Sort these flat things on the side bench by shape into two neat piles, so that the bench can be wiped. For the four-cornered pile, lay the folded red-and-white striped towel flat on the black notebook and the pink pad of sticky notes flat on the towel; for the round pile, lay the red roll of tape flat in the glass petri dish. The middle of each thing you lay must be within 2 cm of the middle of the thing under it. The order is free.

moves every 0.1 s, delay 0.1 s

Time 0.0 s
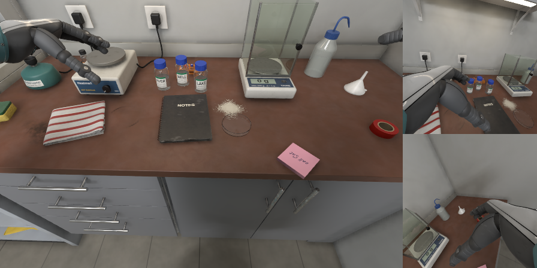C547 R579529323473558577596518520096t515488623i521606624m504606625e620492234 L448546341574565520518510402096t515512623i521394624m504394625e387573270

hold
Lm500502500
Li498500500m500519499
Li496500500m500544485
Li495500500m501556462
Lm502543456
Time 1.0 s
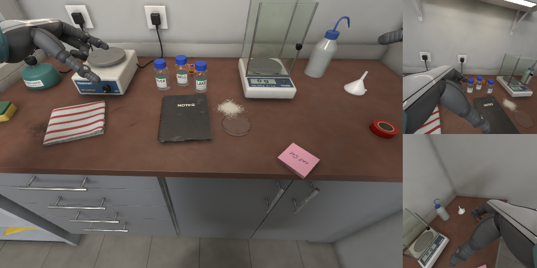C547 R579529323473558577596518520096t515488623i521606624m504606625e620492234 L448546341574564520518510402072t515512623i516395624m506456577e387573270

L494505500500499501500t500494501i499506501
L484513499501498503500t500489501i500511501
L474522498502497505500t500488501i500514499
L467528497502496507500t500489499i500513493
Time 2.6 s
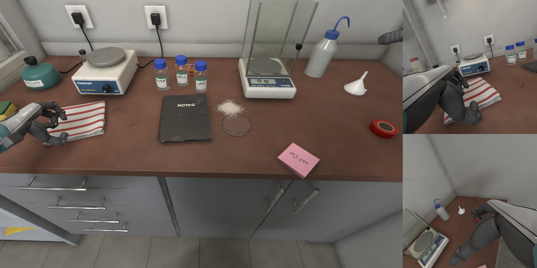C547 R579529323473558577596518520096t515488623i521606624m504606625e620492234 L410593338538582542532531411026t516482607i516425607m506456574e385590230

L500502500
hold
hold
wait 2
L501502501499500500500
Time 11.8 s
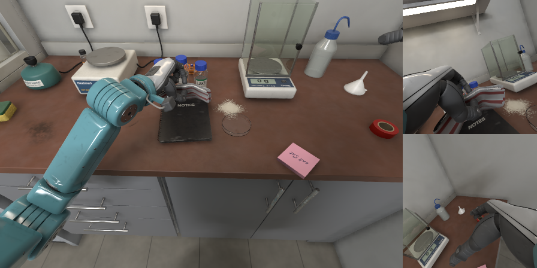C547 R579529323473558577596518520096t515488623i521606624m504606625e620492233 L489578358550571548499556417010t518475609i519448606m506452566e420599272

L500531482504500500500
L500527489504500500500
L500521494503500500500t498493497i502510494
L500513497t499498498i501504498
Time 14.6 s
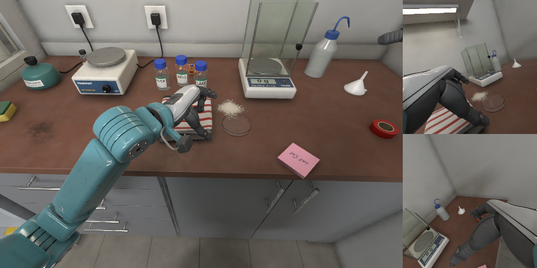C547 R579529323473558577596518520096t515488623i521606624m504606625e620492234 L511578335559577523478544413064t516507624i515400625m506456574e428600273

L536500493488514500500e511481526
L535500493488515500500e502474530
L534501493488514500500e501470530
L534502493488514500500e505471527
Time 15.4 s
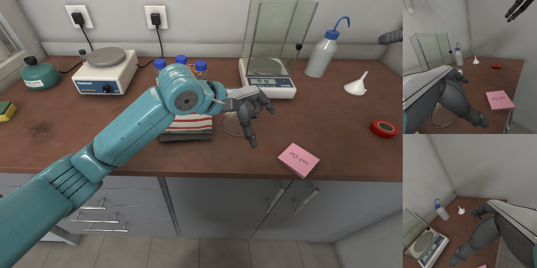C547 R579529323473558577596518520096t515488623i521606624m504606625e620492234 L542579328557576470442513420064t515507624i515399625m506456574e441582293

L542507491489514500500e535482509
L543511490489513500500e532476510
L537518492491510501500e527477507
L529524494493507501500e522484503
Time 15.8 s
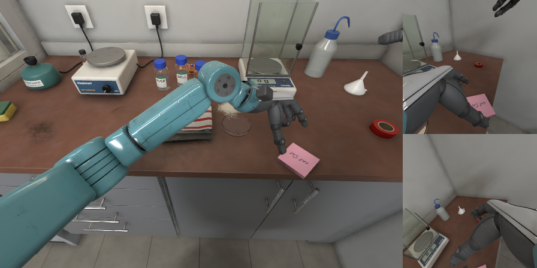C547 R579529323474558577596518520096t515488623i521606624m504606625e620492234 L558585323550571450428501431064t515507624i515399625m506456574e455573296

L516526497496504500500e512494500
L506524500e501500500
L500515501e497502500
hold
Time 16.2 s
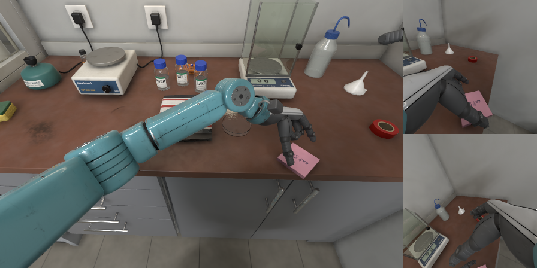C547 R579529323473558577596518520096t515488623i521606624m504606625e620492233 L561592323549569447426499432064t515507624i515399625m506456574e458571297

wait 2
L500500500
Lt500501500i500499500
Lt500502500i500497500
Lt500504499i500496499
Lt500504499
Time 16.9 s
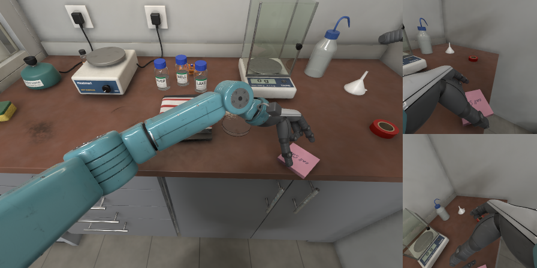C547 R579529323473558577596518520096t515488623i521606624m504606625e620492233 L561592323549569447427500432067t515509624i515397625m506456574e457571297

hold
hold
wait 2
L501507498t500498501i500503501e499499500
L502513497i500502501e498498501
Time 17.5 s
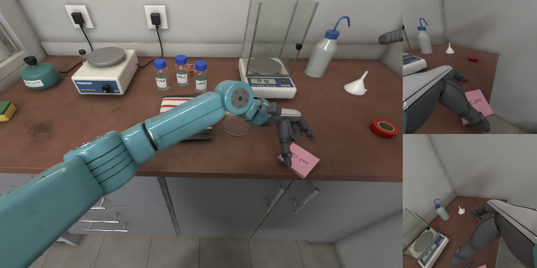C547 R579529323473558577596518520096t515488623i521606624m504606625e620492234 L561595322549569447427499432070t515511623i515396624m506456574e457571297

L501516498t500492502i500507502m500500499e498498501
L501515499t500497501i500502501m500500501e498499501
L500512500t500493502i500506502m500500499e499499501
L500509500t500501500i500496499m500500501e499499501
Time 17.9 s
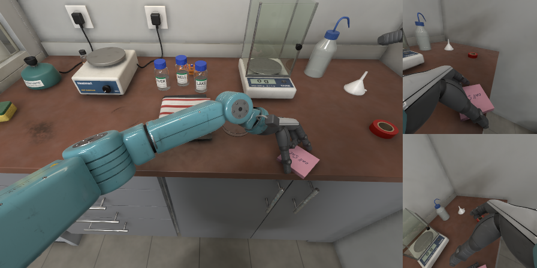C547 R579529323473558577596518520096t515488623i521606624m504606625e620492234 L562600322549569447427500432062t515506625i515402626m506456574e457571297

L500505500t500497501i500502501m500500499e500499501
Lt500493501i500506501m500500497
L500503500500501500500
Lt499491502i499508502m500500497
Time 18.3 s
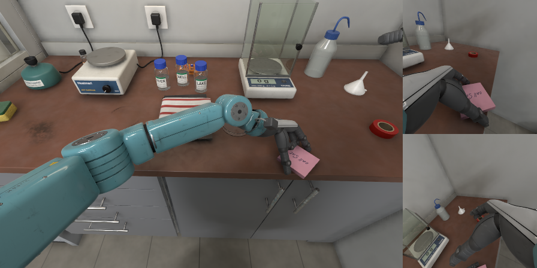C547 R579529323473558577596518520096t515488623i521606624m504606625e620492234 L562600322549569447426501432058t517503625i516404626m506456571e456570297

Lt499487502i500513502m500500497
Lt499487502i500514502m500500497
L500504499500500501500m500500497
Lm500500497
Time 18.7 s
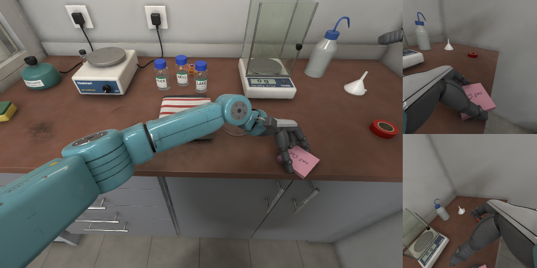C547 R579529323473558577596518520096t515488623i521606624m504606625e620492234 L562600322549569447426500432049t518497627i517409628m506456568e456570297

Lm500500497
Lm500500497
L500502499m500500497
L500493498e498492504
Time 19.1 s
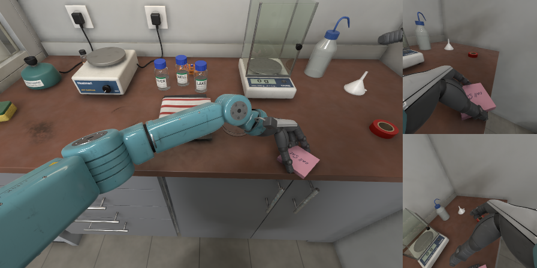C547 R579529323473558577596518520096t515488623i521606624m504606625e620492234 L562600322549569447426500432049t518497627i517409628m506456564e456570297

L500481499e495481509
L499465501500498500500m500499499e491471512
L494457503500496500500e486470512
L480460510500492500500
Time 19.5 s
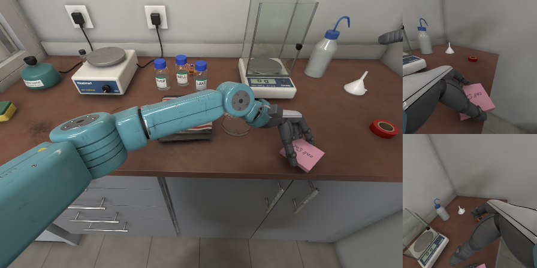C547 R579529323473558577596518520096t515488623i521606624m504606625e620492234 L561588323550569448428500430049t516497627i516410628m506455563e452560302

L466470516500489500500
L456483522500486500500t501491501
L452493524500485500500
L451499525500483500500e452494497
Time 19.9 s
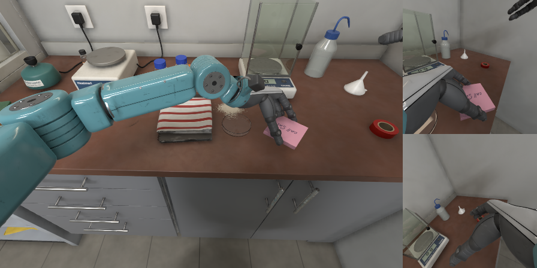C547 R579529323473558577596518520096t515488623i521606624m504606625e620492234 L544579331559570459443500418049t516497627i516410628m506455563e434554303

L450500525500482500500e454494494
L450500524499482500500e458496491
L451500524499482500500e461500488
L451500524500482500500e465500487
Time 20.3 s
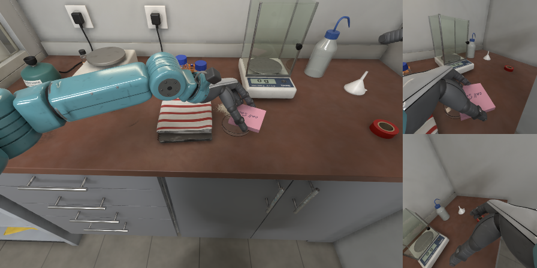C547 R579529323473558577596518520096t515488623i521606624m504606625e620492234 L523579342568569476467500406049t516497627i516410628m506455563e416553299

L451501525500483500500i499509501e467500486
L451500525500484500500e471500486
L452500524500485500500e473500486
L453502524500486500500e476499486
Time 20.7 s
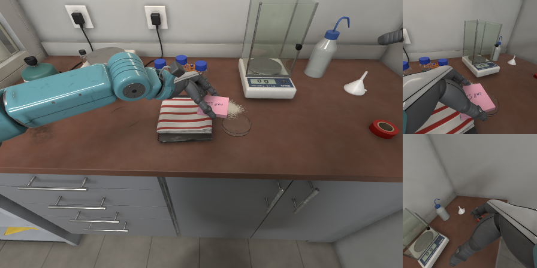C547 R579529323473558577596518520096t515488623i521606624m504606625e620492234 L499579354572569496494500400049t517497627i515409628m506455563e403553293

L456507522499489501500i501509501
L466515518500493501500
L478523512500497500500
L489524507
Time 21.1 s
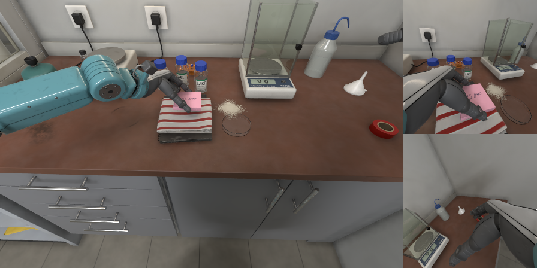C547 R579529323473558577596518520096t515488623i521606624m504606625e620492234 L486587361572569501502500400049t517497627i515410628m506455563e396555288

L496520502
L500512500
hold
hold
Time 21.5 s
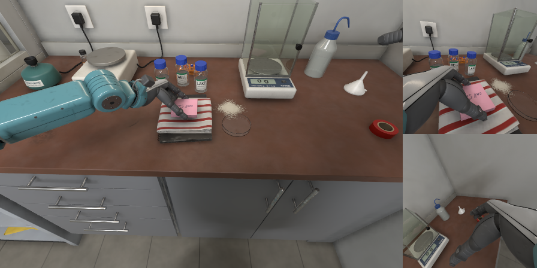C547 R579529323473558577596518520096t515488623i521606624m504606625e620492234 L486591361572569502502500400049t517497627i515410628m506455563e397558288

hold
L500501499500499500500
L500502497
L500503496500499500500
L500504498
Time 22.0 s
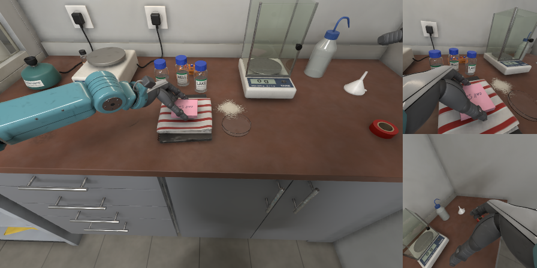C547 R579529323473558577596518520096t515488623i521606624m504606625e620492234 L486591360572569502503500400049t517497627i515410628m506455563e396558287

L500506500
L500506500
L500500500
hold
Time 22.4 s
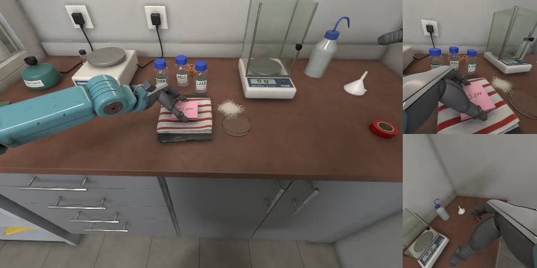C547 R579529323473558577596518520096t515488623i521606624m504606625e620492234 L486593360572569503504500400049t517497627i516410628m506455563e396559287

hold
hold
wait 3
Lt500496500i500504500
L500499500t500501500i500499500
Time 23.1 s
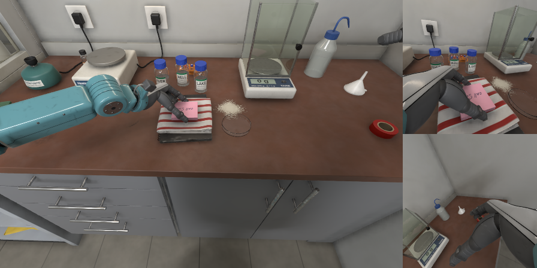C547 R579529323473558577596518520096t515488623i521606624m504606625e620492234 L486593360572569503504500400049t517497627i515410628m506455563e396559287

L500498500
L500497500t500501500i500499500
L500496500t500502500i500499500
L500493500
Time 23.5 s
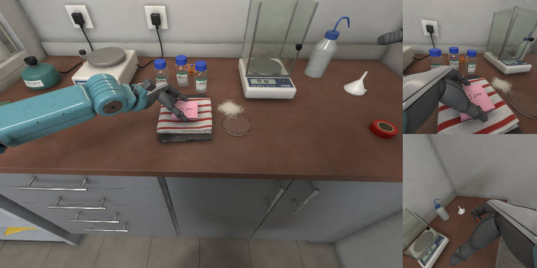C547 R579529323473558577596518520096t515488623i521606624m504606625e620492234 L486592360572569502504500400052t517499627i515408627m506455563e396559287

L500485500t500503499i500497499m500501502
L500480500t499506498i500493498m500501506
L500486500t499509498i500491498m500502507
L500495500t499508498i500489497m500501507
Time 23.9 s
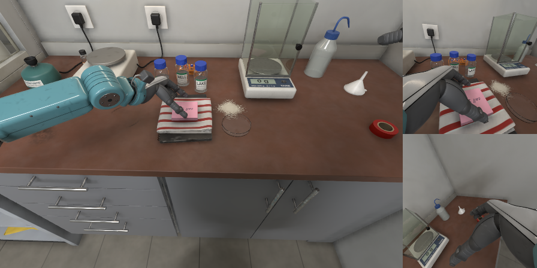C547 R579529323473558577596518520096t515488623i521606624m504606625e620492234 L486585360572569503504500400059t516505625i515405627m506456568e396556288

Lt499506499m500500506
L500500500
Li500496499
Lt500501500m500500501
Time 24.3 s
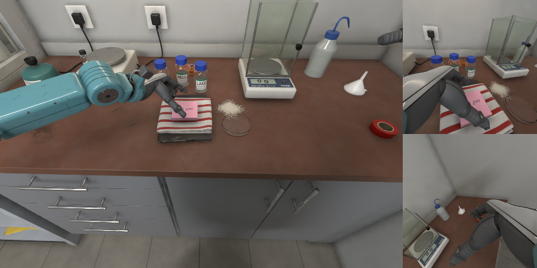C547 R579529323473558577596518520096t515488623i521606624m504606625e620492234 L486585360572569503504500400067t515510624i515399625m506457573e396556288

Ri499500500m500495500 Lt500501500m500500501
Ri497500500m500471496
Ri495500500m501446477
Ri495500500m502447460
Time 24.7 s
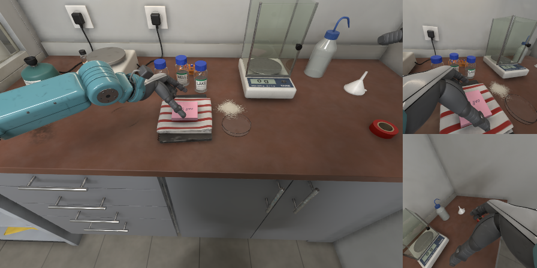C547 R579529323473558577596518520088t515488623i518605624m504577620e620492234 L486585360572569503504500400070t515511623i515396624m506457574e396556288

Rm502467455
Rm501488470
hold
hold
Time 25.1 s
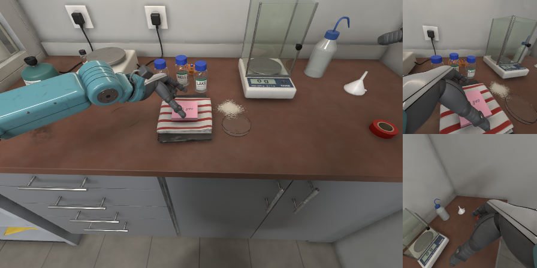C547 R579529323473558577596518520072t515488623i515605624m506544577e620492234 L486585360572569503504500400070t515511623i515396624m506457574e396556288

R510504508500499499500t500502501i500493502 L499488499
R520510516500498499500t500507502i500490502m500500499 L496477497
R530520517499497498500t500505501i500492502 L484472491501499500500
R535529513499496497500t500515503i500483502m500500497 L470474484501497501500
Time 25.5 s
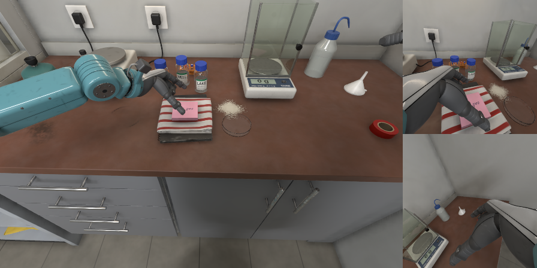C547 R585532328473559576596517522064t515491624i515598626m506543575e625498235 L485579359572569503504500400070t515511623i515396624m506457574e393553286

R537535510499496496500t500502500i500499500m500501500 L459481477501496501500e467486471
R538537509499495496500t500503499i500502499 L456488474501495501500e465488464
R539536512499494495500t500509501i500494500m501500500 L454493473502494500500e466490458
R538535515499494495500t500499499i500503499m500500501e512543492 L453495473502493501500
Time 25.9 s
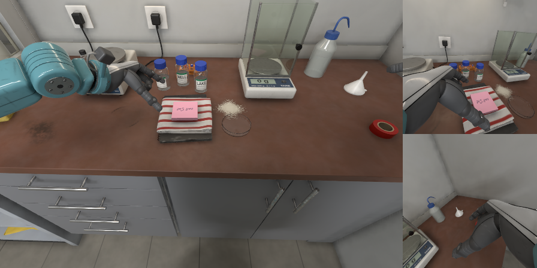C547 R603549333470562572595511530054t515500625i515592626m506544574e635522232 L465571348570570511512503401070t515511623i515396624m506457574e379548271

R538534516498494495500t500498499e503514492 L452497473502493501500
R539533516498495494500t500495499e500498494 L452497473501493501500
R541533515499495495500e500499497 L453497473501493501500
R541535515499495495500e501507503 L454497473502493501500
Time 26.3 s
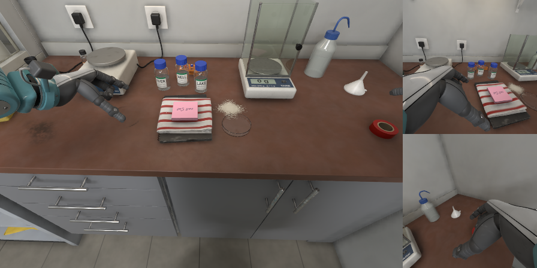C547 R619564341468566568592505538057t515498624i515595625m506544575e636526230 L445570336568571520523506403070t515511623i515396624m506457574e369543249

R539535515499495496500 L454497473502493501500
R535537514499496496500 L454497474502493501500
R529537511499497497500 L458497476501495501500
R522536508499498498500 L463498479501496501500
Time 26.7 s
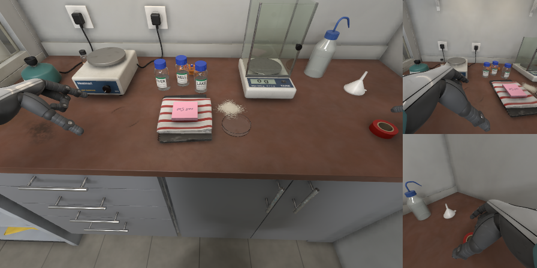C547 R633580346467569564589501545057t515498625i515596625m506544575e637535233 L426569325564571529532509406070t515511623i515396624m506457574e366536225

R512532505 L470498483501497501500
R505526502 L476499487500498500500
R501515500 L486499493
L495500498500499500500
